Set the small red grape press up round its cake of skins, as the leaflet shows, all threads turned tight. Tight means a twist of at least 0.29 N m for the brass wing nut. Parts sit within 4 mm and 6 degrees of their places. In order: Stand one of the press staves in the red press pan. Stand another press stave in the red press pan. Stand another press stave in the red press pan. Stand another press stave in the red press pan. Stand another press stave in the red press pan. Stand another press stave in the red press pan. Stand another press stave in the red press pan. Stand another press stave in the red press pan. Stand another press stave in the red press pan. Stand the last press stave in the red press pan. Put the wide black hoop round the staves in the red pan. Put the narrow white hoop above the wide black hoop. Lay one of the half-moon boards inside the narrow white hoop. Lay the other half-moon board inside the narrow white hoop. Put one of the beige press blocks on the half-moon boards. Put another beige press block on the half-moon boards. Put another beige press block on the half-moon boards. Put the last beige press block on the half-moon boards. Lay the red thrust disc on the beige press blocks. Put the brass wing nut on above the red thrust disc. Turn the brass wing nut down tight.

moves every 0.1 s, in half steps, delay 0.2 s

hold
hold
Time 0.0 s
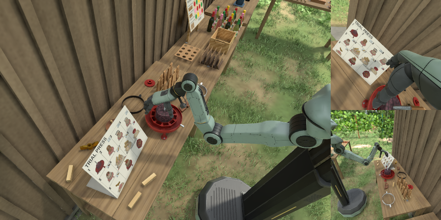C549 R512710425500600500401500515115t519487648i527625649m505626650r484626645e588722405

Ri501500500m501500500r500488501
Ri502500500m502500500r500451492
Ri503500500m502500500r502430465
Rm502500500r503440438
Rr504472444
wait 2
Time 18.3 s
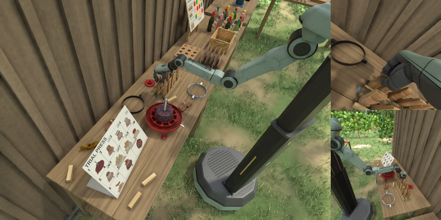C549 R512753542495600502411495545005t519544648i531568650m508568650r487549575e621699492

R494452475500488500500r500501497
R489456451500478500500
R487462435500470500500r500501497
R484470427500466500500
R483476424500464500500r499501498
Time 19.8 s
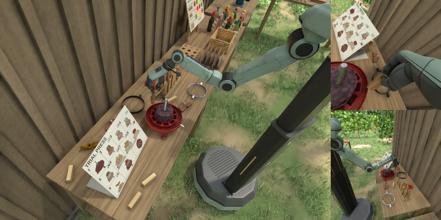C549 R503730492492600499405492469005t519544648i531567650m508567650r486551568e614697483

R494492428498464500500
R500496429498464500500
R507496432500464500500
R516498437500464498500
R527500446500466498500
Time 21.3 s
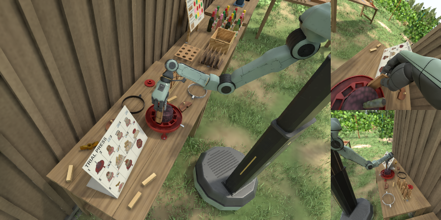C549 R515732455497600495455494411005t519544648i531567650m508567650r486551568e608694475

R500502500500500498500
R500504498498502498500
R500508498498502498500
R500510500498502498500
R500510500
R500510500
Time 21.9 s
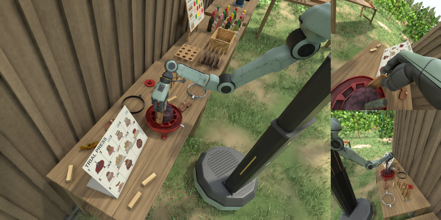C549 R515733455499600494454494411005t519544648i531567650m508567650r486551568e608694475

R502510500
R502510500
R500512500
R500512500
R500510500
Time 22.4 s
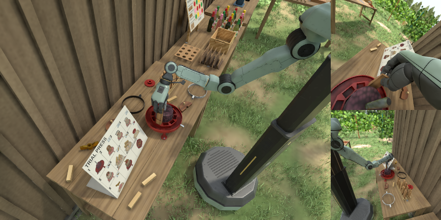C549 R515736455499600493454494412005t519544648i531567650m508567650r486551568e609694475

R500510500
R502510500
R502510502
R500510502
R500508500
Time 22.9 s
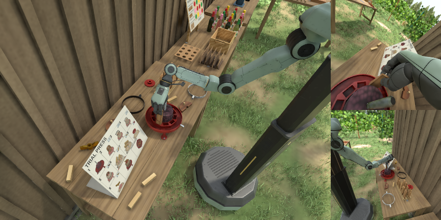C549 R515739455499600493454494412005t519544648i531567650m508567650r486551568e609694475

R500504500
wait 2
Rt502514495i498492497m500493497r500501500
Rt500503499i500498499m500498499r500501500
Rt500499500i500501500m500501500r500499500
Rr500499500
Ri500501500m500501500
Rt500499500i500501500m500501500
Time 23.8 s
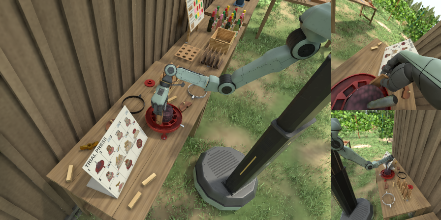C549 R515741455499600493454494412007t519542648i531568650m508568650r486551568e609695475

Rt500497500i500504500m500504500
Rt500492500i499509500m500508500r500499504
Ri499507500m500507500r500499506
Rt500497500m500504500r501498508
Rr500499507
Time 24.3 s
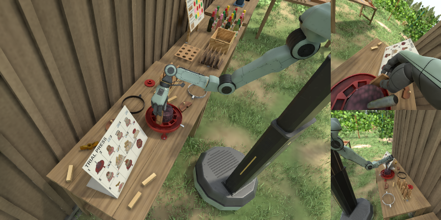C549 R515741455499600494454494412019t519537648i531575650m508575650r486550570e609695475

Rr500499505
R500494500r500500503
R500476500
R498458500r500500501
R490452503500506500500
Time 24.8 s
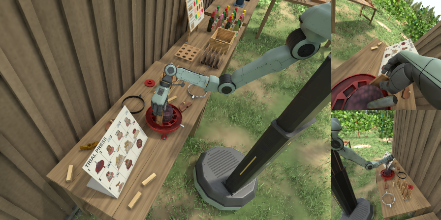C549 R515740455499600493453494412023t519535648i530577650m508577650r486548579e609695475

R482454513500514498500
R476462532499522496500
R474472548499528496500
R484486559497532496500
R493494564498534498500
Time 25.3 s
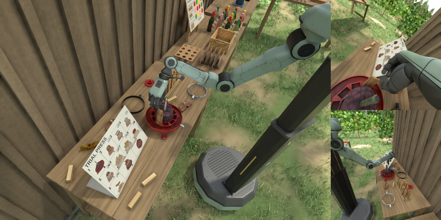C549 R509728461500600494440495420023t519535648i530577650m508577650r486548579e606691478

R503500566498536498500
R509502565498536498500
R511506565498534498500
R513508565498534498500
R515510567498534498500
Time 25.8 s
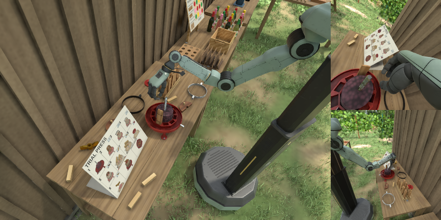C549 R509727477500600491418494442023t519535648i530577650m508577650r486548579e611694482

R517510566498534498500
R519510564498534498500
R519510566498536498500
R519510566498536500500
R519510564498534500500
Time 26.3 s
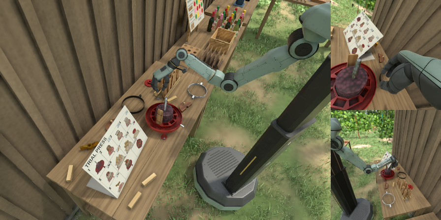C549 R514730496498599488404495473023t519535648i530577650m508577650r486548579e618699486

R519512566498534498500
R519512566498534498500
R519514564498534500500
R521514564498534500500
R521516564498536500500
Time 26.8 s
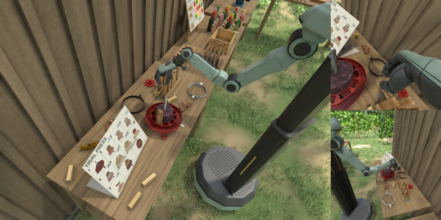C549 R519734516494599486401495510023t519535648i530577650m508577650r486548579e627703489

R521520564498534500500
R518524560498532500500
R515532552500528502500
R511540535500520502500
R506544517500510500500
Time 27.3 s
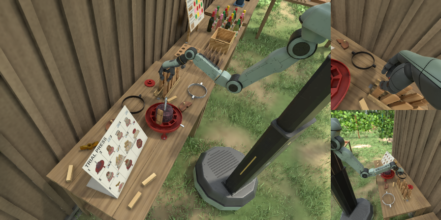C549 R523739532489598486408495539023t519535648i530577650m508577650r486548579e631705490

R503544506
R500540502
R500538500
R500530500
R500516500
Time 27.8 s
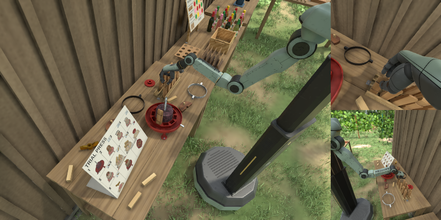C549 R524751536488598486411495545023t519535648i530577650m508577650r486548579e633706490

hold
R502500498500502500500
hold
R500500500
hold
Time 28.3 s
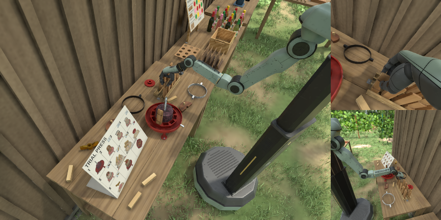C549 R524754536488598487411495545023t519535648i530577650m508577650r486548579e634707490

hold
Ri500498500m500499500
Rt500504500i500495500m500496500
Ri500494500m500495500
Rt500504500i500494500m500495500
Rt500504500i500494500m500495500
Rt500504500i500494500m500495500
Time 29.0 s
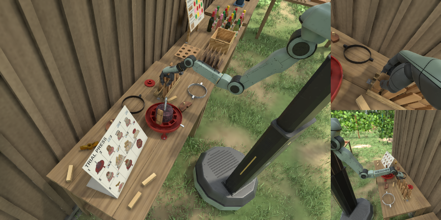C549 R524754536488598487411495545015t519539648i530572650m508573650r486548579e634707490

Rt500504500i500493499m500495500
Rt500501500i500497499m500499500
Rt501510497i499495498m499496498r500501499
Rt502519493i498492496m499493495r500500496
R500500500t503524491i498489495m499490494
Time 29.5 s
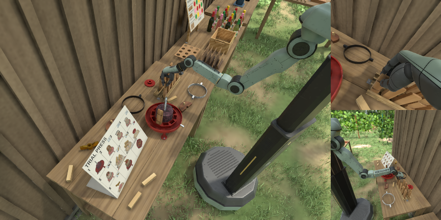C549 R524754536488598487411495545008t519540649i531566650m508568650r486548579e634707490

R500486500t503522492r500500496
R500466500i497488496m499489496r500500497
R500452498r500500497
R501448496r500501497
R504444485500504500500t503522492m500490495r500501497
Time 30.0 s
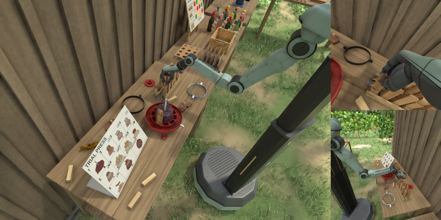C549 R524749536488598487411495545006t519543648i531566650m508568650r486548574e633706490

R506442469500510500500
R509440446500514498500r500501497
R514442427500520498500
R515444417500524498500
R516450411498524498500r500502498
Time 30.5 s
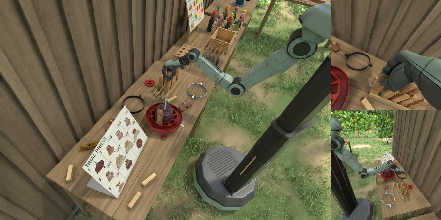C549 R526733527486598488416495553005t519542648i530566650m508567650r486550569e634707486

R516454409498524498500
R516458407497526496500
R513462405497526496500
R513466403500526498500
R510472400500528498500
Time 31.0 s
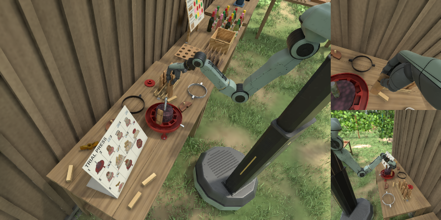C549 R532719500484598491433496574005t519542648i530566650m508567650r486552567e635710472

R506478398498528498500
R502486397498526498500
R498494395497526496500
R490502396498528498500
R484510399498530500500
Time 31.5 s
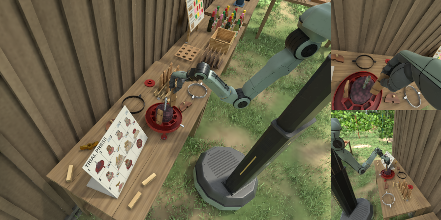C549 R534714475483598495453497588005t519542648i530566650m508567650r486552567e632709462

R480522416500528500500
R478532440500524498500
R478548469500520500500
R479564493502516502500
R484562502502510500500
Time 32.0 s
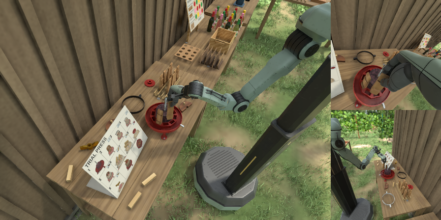C549 R529719453482598499478497597005t519542648i530566650m508567650r486552567e624704449

R491546505500504500500
R497526505
R500510502
hold
hold
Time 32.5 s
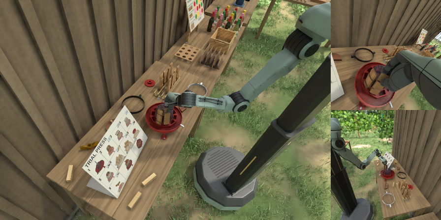C549 R526732453482598502484495599005t519542648i530566650m508567650r486552567e623703449

hold
R500500500500502500500
R502502500502508502500
R502506500503510504500
R502508500
R500510502
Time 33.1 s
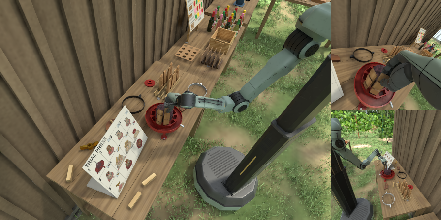C549 R526733453481598503488494599005t519542648i530566650m508567650r486552567e623703448

R500510502
R500510500
R500512500
R502512500
R502510500
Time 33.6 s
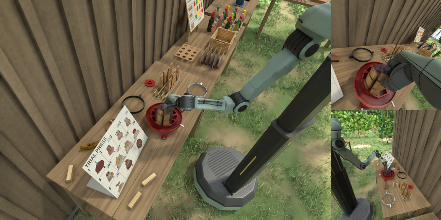C549 R526736454480598504489494599005t519542648i530566650m508567650r486552567e624703448

R500510500
R500510500
R500510500
R500510500
R500510502
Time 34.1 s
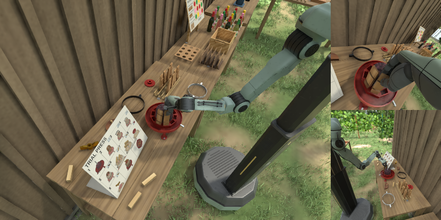C549 R526739454480598504489494599005t519542648i530566650m508567650r486552567e624704448

R502508502
R502504500
hold
hold
Rt501518494i499491496m499492496
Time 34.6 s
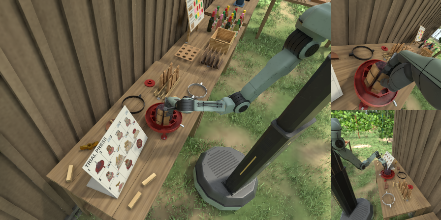C549 R526741454480598504489494599005t519542648i530566650m508567650r486552567e625704449

Rt500507498i500496499m500497499
Rt500499500i500501500m500501500
hold
Rt500499500i499501500
Ri499501500m500501500
Rt500498500i499503500m500503500
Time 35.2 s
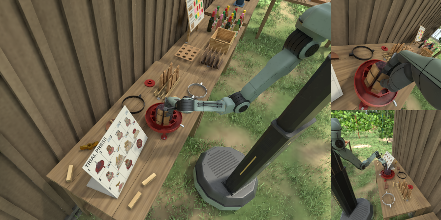C549 R526741454480598504489494599009t519540649i531568651m508569650r486552567e625704449

Rt500494500i500507500m500508500r500499503
R500500500t500493500i501508500r500499506
Rt500496500r500499506
Rt501500500r500499506
Rt500502500r500499506
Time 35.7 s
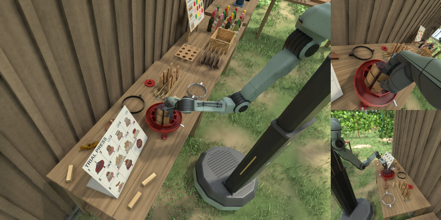C549 R526741454480598504489494599021t519535649i530574650m508576650r486551570e625704449

R500498500r500498505
R500482500r500498504
R500462500i500500499
R504450499
R510444501500498500500
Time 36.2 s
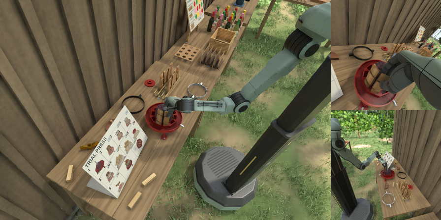C549 R526739454480598504489494599022t519536649i531577651m508577650r486549579e625704449

R514434512500492500500
R516426528502486498500
R511436551502482498500
R504456570500478500500
R496478589500474500500
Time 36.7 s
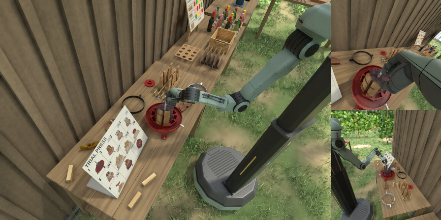C549 R529722456480598503483494598022t519536649i531577650m508577650r486548580e624704449

R492496600500472500500
R490510604500472500500
R488516605502472500500
R488520603502474500500
R488522603500474502500
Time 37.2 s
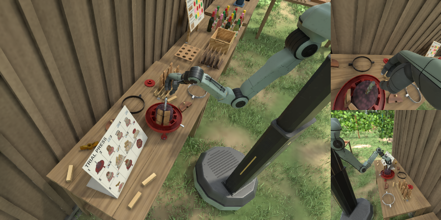C549 R527717481481598497459495591022t519536649i531577650m508577650r486548580e628707462

R488526603500474502500
R488526603500474502500
R488526603500474500500
R488528603500476500500
R486528603500476502500
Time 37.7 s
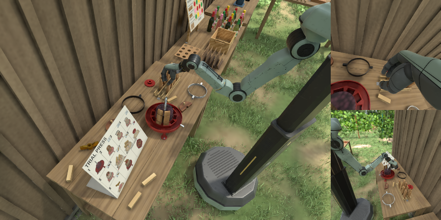C549 R523723509483598493437495577022t519536649i531577650m508577650r486548580e631708475

R486530603500474502500
R486532601500474502500
R487534599502476500500
R488540592502478500500
R489546580500480502500
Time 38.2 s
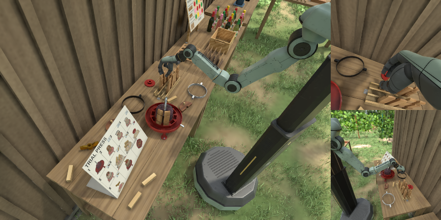C549 R519731537486598488419495559022t519536649i531577650m508577650r486548580e627703491

R491550556500488502500
R496552531500494500500
R499550510
R498546500
R500542498
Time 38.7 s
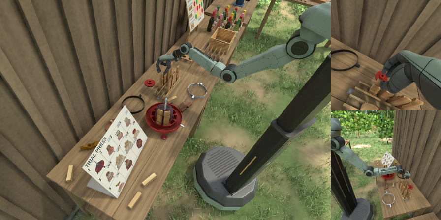C549 R517743556488598487411495545022t519536649i531577650m508577650r486548580e622695503

R500536498
R500522500
hold
R500500500
hold
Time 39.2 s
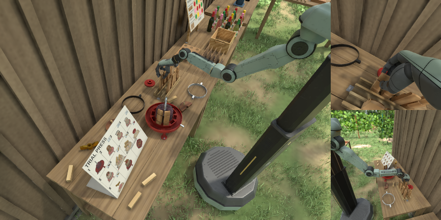C549 R517754556488598487411495545022t519536649i531577650m508577650r486548580e622695503

hold
Rt500503500i500498500m500496500
Rt500505500i500496500m500495500
Rm500495500
Rt500504500i500496500m500494500
Rt500504500i500496500m500494500
Rt500504500i500496500m500494500
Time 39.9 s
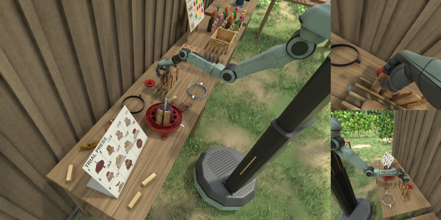C549 R517754556488598487411495545014t519540649i531573650m508573650r486548580e622695503

Rt500499500i500496500m500497499
Rt500503499i500499500
Rt501513496i499496498m499494497r500501498
Rt502522493i498493497m499491496r500500496
R500490500t502524491i498491496m499489494
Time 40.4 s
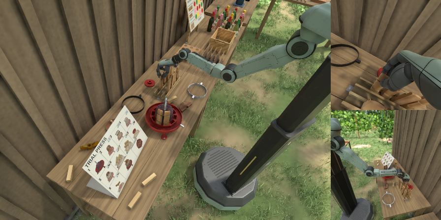C549 R517754556488598487411495545009t519540649i531569650m509567650r486548580e622695503

R500470500i498490497r500500496
R502454498t502522492m499488495r500500497
R503448490r500500497
R502452473500502500500r500501497
R505458449500504500500
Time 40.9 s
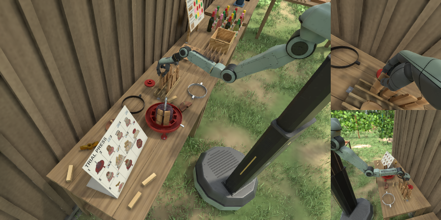C549 R517746556488598487411495545006t520544648i530569650m509567650r486548574e622696503

R514466423500504500500r500501497
R522470408500506500500
R529476401498508498500r500501497
R535480400498508498500
R539484402500508498500
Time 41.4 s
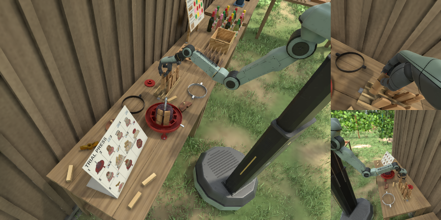C549 R521736537486598488413494550006t520544648i530569650m509567650r486550570e630705490

R541486402500508498500r500501499
R543486399498506498500
R543486399497506496500
R541488402499508496500
R541488402500508498500
